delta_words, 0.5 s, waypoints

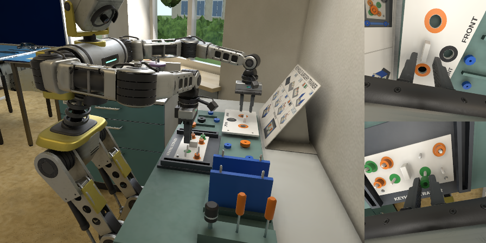R 29 412 837, 0 100 0, -20 0 -98, 16. L 295 403 1127, 0 100 0, -98 0 20, 30. Base. Camera 496, 1 39 92, 100 -2 0

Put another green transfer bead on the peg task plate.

R right 1 down 20 close 16 L right 0 tipaway 0
